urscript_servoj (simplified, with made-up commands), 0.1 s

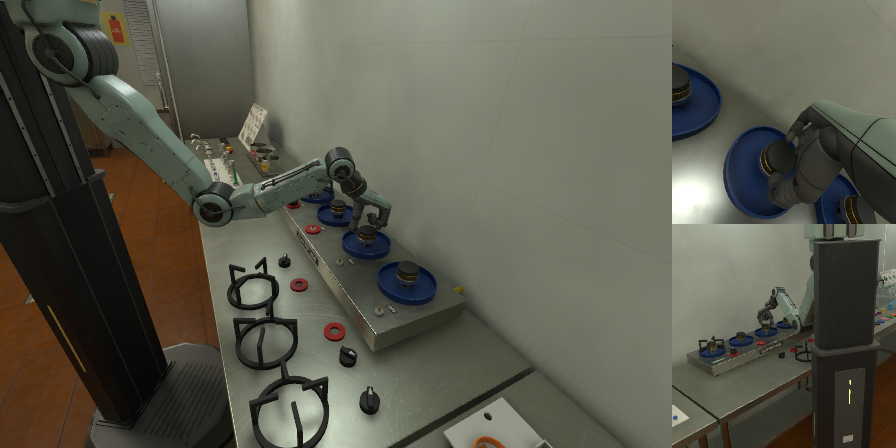R joints -11 29 87 13 -82 -20, 719 184 135, 0 0 -100, 84 54 0, 37, tips 20 17 139, 20 95 140, 8 52 85, -13 49 75. Torso joints 720. Base. Camera 689 -643 603, -8 87 -48, 99 11 4
servoj([-0.1835, 0.5117, 1.5165, 0.2290, -1.4236, -0.3451])
rq_move(173)
set_thumb([0.020, 0.017, 0.139])
set_index([0.020, 0.095, 0.140])
set_middle([0.008, 0.052, 0.085])
set_ring([-0.013, 0.049, 0.075])
set_torso([0.720])
set_base([0.000, 0.000, 0.0000])

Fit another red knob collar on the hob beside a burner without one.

servoj([-0.1818, 0.5002, 1.5868, 0.2084, -1.4744, -0.3034])
rq_move(170)
set_index([0.020, 0.096, 0.140])
set_middle([0.008, 0.053, 0.089])
set_ring([-0.013, 0.049, 0.079])
set_base([0.000, 0.000, 0.0002])
